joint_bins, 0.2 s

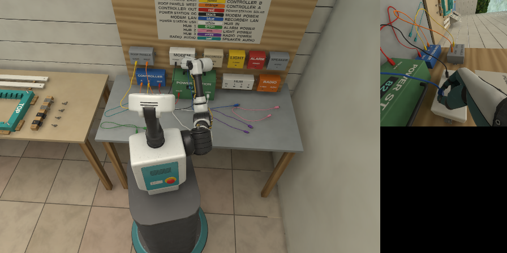R joints 47 14 89 38 -79 -79, 686 -273 1102, 72 -22 -66, 33 94 4, 3, tips 14 34 125, 16 59 126, 7 45 63, -11 43 56, -22 42 51. Torso joints 373. Base. Camera -564 -7 2168, 59 -14 -80, -21 -98 1

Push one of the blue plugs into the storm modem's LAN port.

131 129 123 132 129 125 0 128 128 128 128 128 128 128 128 128 128 128 128 128 128 128 128 128 128 128
